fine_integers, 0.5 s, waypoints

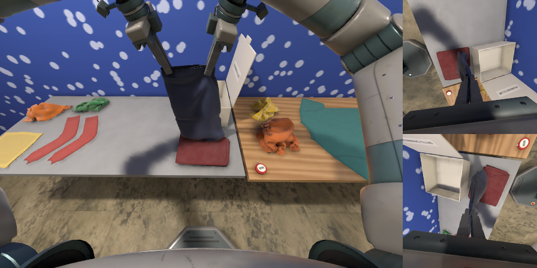R 630 -24 454, 26 26 -93, -96 0 -27, 6. L 632 120 458, 26 -26 -93, 96 0 27, 5. Base. Head 0 49. Camera 135 1 670, 66 0 -75, 0 -100 0
62955,-2379,45445,-19918,19234,-105,593,63231,12039,45832,19913,19220,61,486,0,0,0,6,8486

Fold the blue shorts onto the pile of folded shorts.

58294,-2360,41510,-19949,19254,-23,447,58641,12051,41838,19953,19242,2,0,-5,13,-2,6,8483
